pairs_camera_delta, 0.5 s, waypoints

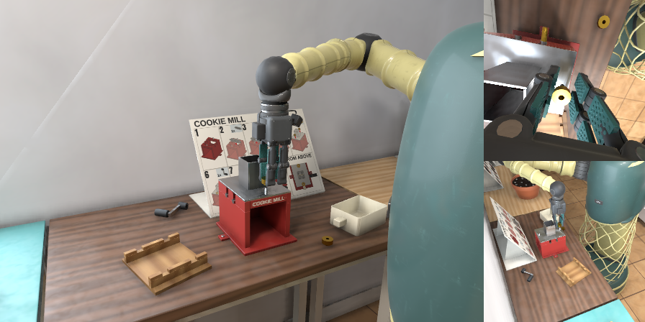R 74 34 851, 0 95 30, 35 28 -89, 26. Base. Camera 469, -1 -95 -30

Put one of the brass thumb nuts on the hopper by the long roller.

position x=-3 y=+11 z=+0 rotation rx=+0.0 ry=-0.9 rz=-0.2 grip=-26 | base forward=+0 left=+0 turn_left=+0.0
